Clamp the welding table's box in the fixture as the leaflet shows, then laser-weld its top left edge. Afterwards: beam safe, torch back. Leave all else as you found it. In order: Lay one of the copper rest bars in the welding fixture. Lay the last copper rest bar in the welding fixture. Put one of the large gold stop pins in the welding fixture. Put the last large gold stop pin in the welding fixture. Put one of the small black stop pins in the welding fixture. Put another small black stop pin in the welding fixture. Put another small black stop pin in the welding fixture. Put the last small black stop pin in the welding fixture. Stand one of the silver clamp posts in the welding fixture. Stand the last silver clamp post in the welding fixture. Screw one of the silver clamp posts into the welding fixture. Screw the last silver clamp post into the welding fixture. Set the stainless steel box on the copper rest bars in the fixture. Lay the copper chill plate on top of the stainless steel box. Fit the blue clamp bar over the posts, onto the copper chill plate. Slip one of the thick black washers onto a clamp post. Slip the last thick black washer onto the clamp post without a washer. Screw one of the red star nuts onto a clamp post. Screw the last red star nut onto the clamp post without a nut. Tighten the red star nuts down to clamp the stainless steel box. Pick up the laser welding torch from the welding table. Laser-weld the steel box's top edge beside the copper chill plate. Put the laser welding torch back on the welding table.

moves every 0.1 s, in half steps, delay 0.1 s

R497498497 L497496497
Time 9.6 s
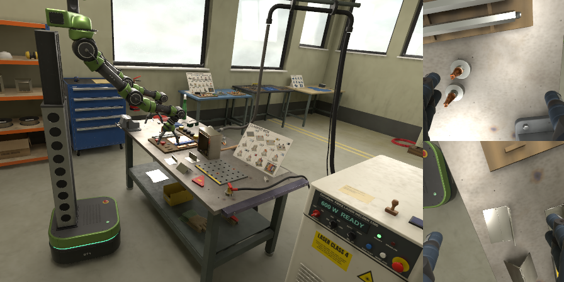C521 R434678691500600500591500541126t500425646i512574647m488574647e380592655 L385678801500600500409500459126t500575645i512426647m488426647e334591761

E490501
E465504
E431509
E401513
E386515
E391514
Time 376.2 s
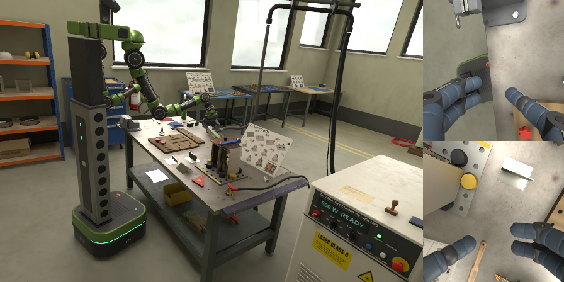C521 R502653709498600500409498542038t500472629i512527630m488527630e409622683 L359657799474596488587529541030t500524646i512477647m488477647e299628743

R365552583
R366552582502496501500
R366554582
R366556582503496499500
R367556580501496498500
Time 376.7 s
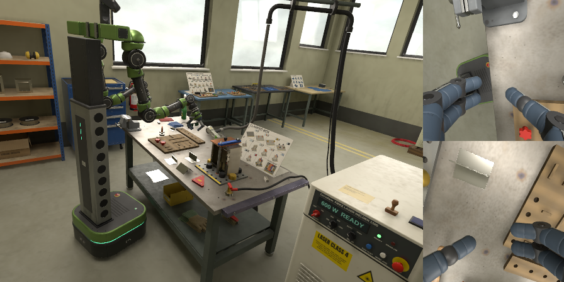C521 R474664727499600500408499540038t500472629i512527630m488527630e392627680 L359657799474596488587529541030t500524646i512477647m488477647e299628743

R366556579501496498500
R366558579502496501500
R366558579502496501500
R366558579502496501500
R366556579
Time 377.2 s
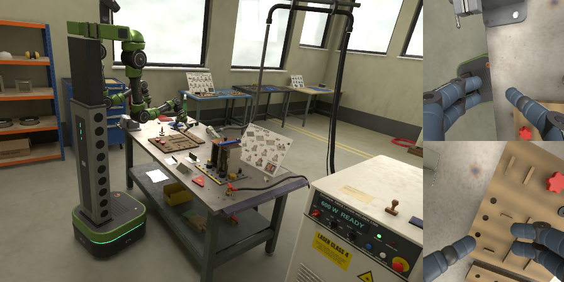C521 R447677744500600501407500537038t500472629i512527630m488527630e384628677 L359657799474596488587529541030t500524646i512477647m488477647e299628743

R367554577
R368552575500498500500
R376550571499498502500
R399550555
R432550537
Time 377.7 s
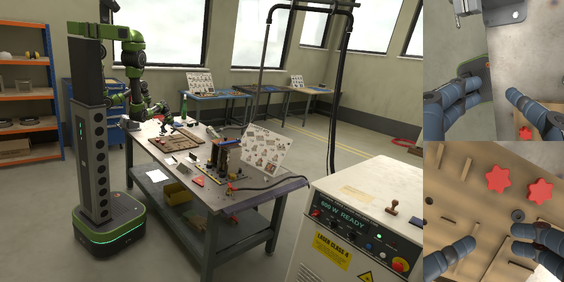C521 R419688759501600500407501536038t500472629i512527630m488527630e382628683 L359657799474596488587529541030t500524646i512477647m488477647e299628743

R465536518
hold
hold
hold
R498498499
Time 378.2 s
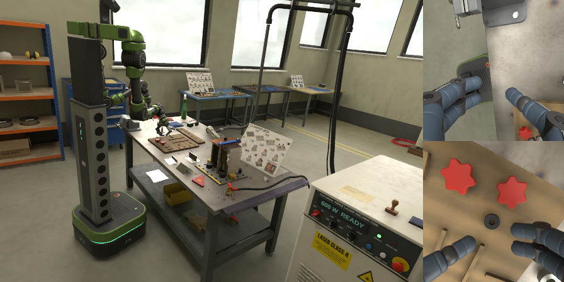C521 R413694763500600500407500536038t500472629i512527630m488527630e381627685 L359657799474596488587529541030t500524646i512477647m488477647e299628743

hold
R500516500
R503546502500502500500
R503572502
R503578502
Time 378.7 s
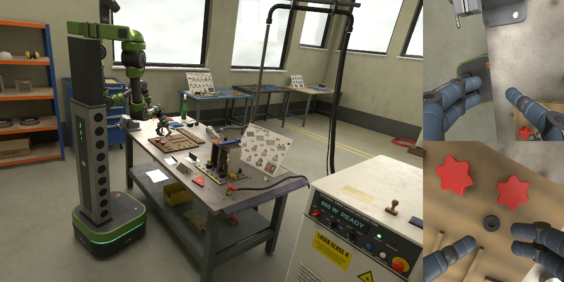C521 R413700764500600500407500536038t500472629i512527630m488527630e382627687 L359657799474596488587529541030t500524646i512477647m488477647e299628743

R501560498
R501534498
R499512497
Rm500501501
hold
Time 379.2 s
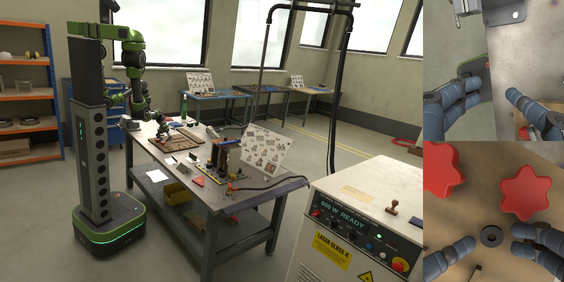C521 R414707764500600500407499537038t500472629i512527630m488526629e382626689 L359657799474596488587529541030t500524646i512477647m488477647e299628743

Rm500502502
Rt500504500i500496500m500498502
Rt500505500i500495500m500497501
Ri500495500m500496501
Rt500505500i500495500m500496501
Rt500505500i500495500m500496501
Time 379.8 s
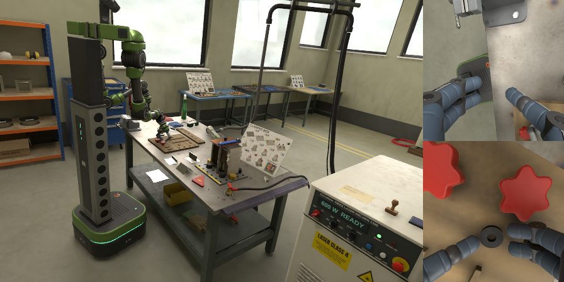C521 R414707764499600500407499537027t500477629i512522630m488522630e382626689 L359657799474596488587529541030t500524646i512477647m488477647e299628743

Rt500505500i500495500m500496501
Rt500505500i500495500m500496501
Rt500505500i500495500m500496501
Rt500499500i500501500m500496500
Ri500500499m500498500
Rt500504498i500497498m500498499
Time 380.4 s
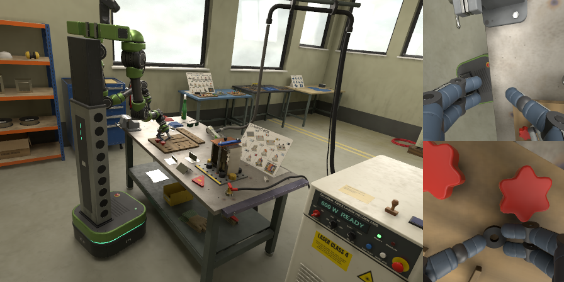C521 R414708764500600500407499537018t500482629i512517631m488517631e382626689 L359657799474596488587529541030t500524646i512477647m488477647e299628743

hold
R499496497
R500468496i500497499m500498499
R506436490500502500500t500503499i500496499m500497499
R536414466500506500500t500504498
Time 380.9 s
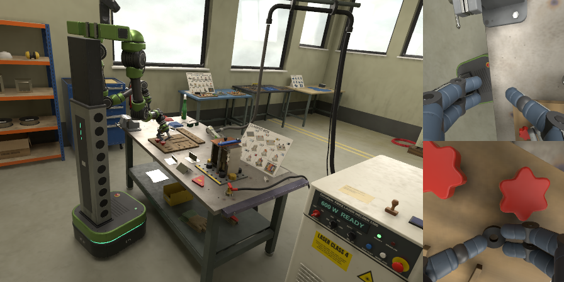C521 R414704763500600500407500537015t500484629i512516630m488517630e382627687 L359657799474596488587529541030t500524646i512477647m488477647e299628743

R567412438499512502500i500495498m500496498
R593422412499516502500t500506497
R605432400499518502500i500495498
R609440394499520502500t500507497i500494498m500495498
R610442392499520502500
